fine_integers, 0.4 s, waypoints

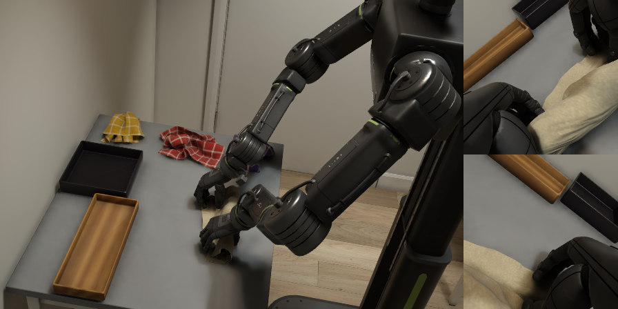R 440 -29 15, -12 12 -98, 99 1 -12, 25, tips 13 21 104, 17 57 105, 3 60 105, -11 53 102, -24 55 92. L 392 92 16, -10 -12 -99, -100 -1 10, 52, tips 12 -7 104, 18 -72 105, 3 -71 105, -11 -72 102, -23 -75 92. Base. Camera 336 1093 1111, 5 -78 -63, -98 -15 11
44039,-2937,1528,-20956,-21016,-29,2468,1290,2106,10412,1749,5698,10504,332,5972,10464,-1064,5328,10201,-2355,5531,9204,39158,9206,1565,21300,-20964,248,5213,1218,-658,10442,1769,-7210,10502,313,-7051,10450,-1059,-7238,10225,-2307,-7526,9163,0,0,0

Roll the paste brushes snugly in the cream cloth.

44044,-2937,1480,-20951,-21009,-21,2486,1302,2097,10413,1755,5775,10507,328,5992,10487,-1066,5320,10203,-2344,5598,9201,39495,9179,1498,21344,-21013,310,6176,1215,-315,10443,1771,-7462,10504,316,-7935,10544,-1062,-7537,10227,-2354,-7719,9089,2,5,0
